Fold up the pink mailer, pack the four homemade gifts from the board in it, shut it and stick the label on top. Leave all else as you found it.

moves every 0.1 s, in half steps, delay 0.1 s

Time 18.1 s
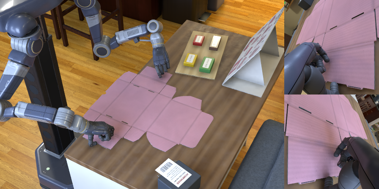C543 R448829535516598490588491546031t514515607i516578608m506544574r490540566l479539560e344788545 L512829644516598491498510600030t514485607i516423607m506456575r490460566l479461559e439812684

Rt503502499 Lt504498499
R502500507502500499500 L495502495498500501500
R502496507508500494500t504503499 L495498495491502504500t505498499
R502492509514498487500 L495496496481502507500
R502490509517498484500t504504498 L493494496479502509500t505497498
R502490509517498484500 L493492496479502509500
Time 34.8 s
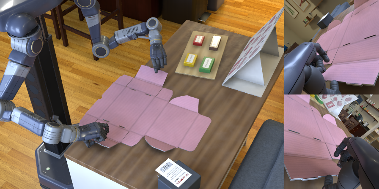C543 R447818530534593514581463545028t516518606i516578608m506544574r490540566l479539560e345791548 L506819636506593463496538593028t516482606i516423607m506456575r490459566l479461559e437812683

R514478531 L482480474500500500500t505500499
R505498512496502501500e494498500 L492498492503498497500
R491512489489504501500t500499500 L506512514505496491500
R485518479490504499500 L511522526504496493500t500502500
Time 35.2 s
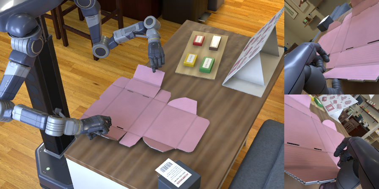C543 R449815534534593512582465546028t521518606i516578608m506544574r490540566l479539560e345790548 L504816633508593465496536593027t521482606i516423607m506456575r490459566l479461559e436812683

R484522477t499498500 L511524528t499502500
R483520472497500503500t498498500 L515520529502500499500t498502500
R485510471496500505500t497498500 L519510530506500500500t497501500
R496484476493502509500t496499500 L520482518513500499500t497501500
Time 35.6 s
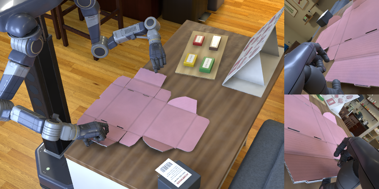C543 R445820528533594508582467546029t520516607i516578608m506544574r490540566l479539560e344790548 L508820639510594467496533594028t519483606i516423607m506456575r490459566l479461559e437812684

R513458483490502512500t497500500e507460452 L523458498515498498500t497501500
R549460489493502510500e531460440 L536460467511498499500
R581474492496502505500e560470442 L551474435504498499500t499500500
R600488491498504501500e576478451 L560488419502496499500
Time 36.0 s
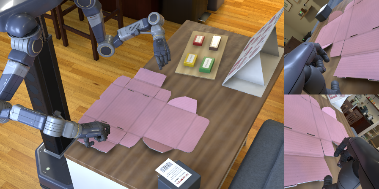C543 R450814524527596503585475546030t516516607i516578608m506544574r490540566l479539560e348784540 L513814637511596475495526597029t516484607i516423607m506456575r490459566l479461559e446810683

R607494490499506498500e582482459 L563494416501494498500
R606498492501506496500e586484468 L562498418496492499500
R604502492502508494500e587488479 L562502418494492498500
R603508489500512492500e584492488 L562508418492490498500
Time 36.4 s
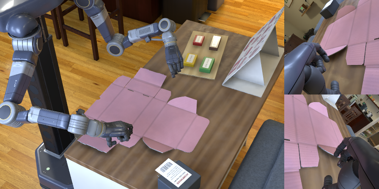C543 R473812522526596503586475544030t516516607i516578608m506544574r490540566l479539560e366779530 L528813619512596476491525596029t516483607i516423607m506456575r490459566l479461559e459805677

R601512487500514492500 L564512420490488497500
R593518488502512492500 L557520429490488497500
R582528490502508492500 L551526437491490495500
R567536490500504492500 L544534446493494496500
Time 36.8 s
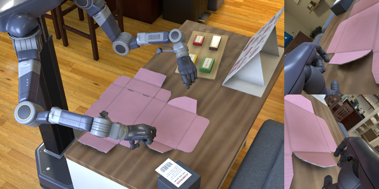C543 R498816519531595502589470535030t516516607i516578608m506544574r490540566l479539560e389778530 L543816599514595472483531594029t516483607i516423607m506456575r490459566l479461559e469798669

R554540492500502492500 L537538456492498498500
R530526496 L521526477
R508508500
hold
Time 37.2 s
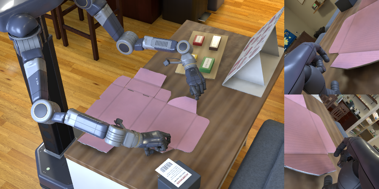C543 R509823517535594503588466534030t516516607i516578608m506544574r490540566l479539560e397779533 L550823591516594468482534592029t516483607i516423607m506456575r490459566l479461559e472794666

hold
R473476515500502515500e484474477 L496504499
R452458537500504531500 L496508493
R442474565500510531500 L492506492
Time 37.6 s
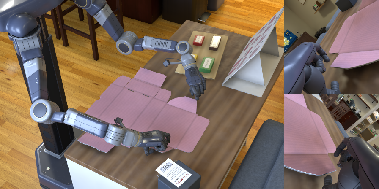C543 R505819519528596502590473533030t516516607i516578608m506544574r490540566l479539560e393774528 L550823591516593468482534592029t516483607i516423607m506456575r490459566l479461559e472795665

R441498593501512525500 L490504491
R442508604502514521500e464488488 L492506492
R446510605500514521500 L493506494
R453518601501512519500 L493506494
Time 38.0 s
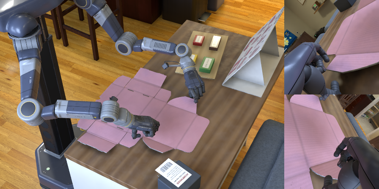C543 R493819536512599500596489526030t516516607i516578608m506544574r490540566l479539560e385772526 L548825589516593468482534592029t516483607i516423607m506456575r490459566l479461559e471795665

R460530591502510515500 L492506492
R476542564501506511500 L493504490
R491546533 L493500490
R496544513e504516509 L491498489
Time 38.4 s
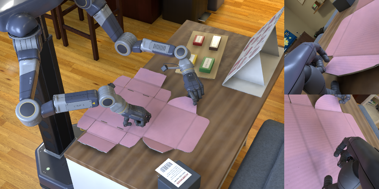C543 R484827555500600500598500518030t516516607i516578608m506544574r490540566l479539560e384776528 L547826586516593468482535592029t516483607i516423607m506456575r490459566l479461559e470795664

R499536504 L489494487
R498528501 L486472477508500500500
L484452462516500502500
R500528500i500499501 L478454446522500504500
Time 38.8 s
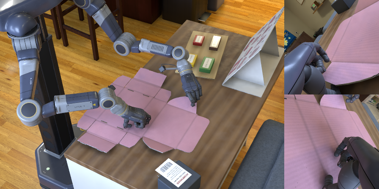C543 R484829556501600499598500518029t515517606i516578607m506544574r490540566l479539560e384776528 L544823583516594470482532593029t516484607i516423607m506456575r490459566l479461559e470794662

L470470438526498505500
R498528501 L464492434523492506500
L466514436517488505500
Rt501498501i500499502 L476542452510480503500
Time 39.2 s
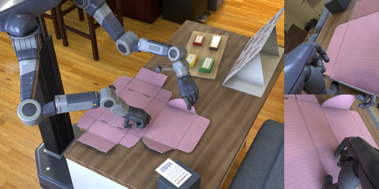C543 R484829556500600499598500518029t516517606i516578607m506544574r490540566l479539560e384776528 L537818570513599489478514597030t515484607i516423607m506456575r490459566l479461559e474786652

L489554472504478501500
L501516498500494500500t502500500
L511464522500512500500
L521450543499520502500
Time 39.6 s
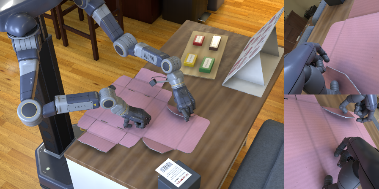C543 R484829556500600500598500518029t516517607i516577607m506544574r490540566l479539560e384776528 L536822566513599493470511595029t516483607i516423607m506456575r490459566l479461559e473786651

L526458555497520503500
L517454565495514509500
L500448573494510513500t499500500
L482468588492508506500
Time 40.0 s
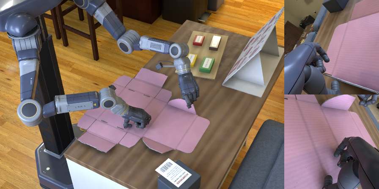C543 R484829556500600500598500518029t516516607i516577607m506544574r490540566l479539560e384776528 L539811578508599489482512598029t517484607i516423607m506456575r490459566l479461559e477786657

L468492605491506495500
Ri500500502 L461506611490506491500
L457512608490506491500
L452516605491506495500
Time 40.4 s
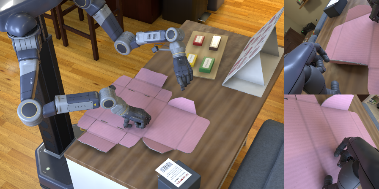C543 R484829556500600500598500518029t516516607i516577607m506544574r490540566l479539560e384776528 L533808598510598482487519597029t516484607i516423607m506456575r490459566l479461559e469797667

L446518603490506497500
L442520602490506499500
L441522600489506501500
Ri500501502 L443524594489506501500
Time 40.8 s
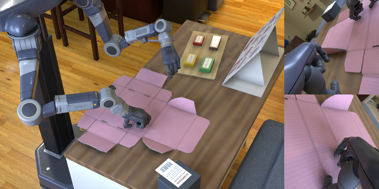C543 R484829556500600500598500518029t516516607i516577607m506544574r490540566l479539560e384776528 L521811621513595473492528596029t516484607i516423607m506456575r490459566l479461559e453808679

L447532585491506502500
L460548561
L474560534499502502500
L486542513499502502500
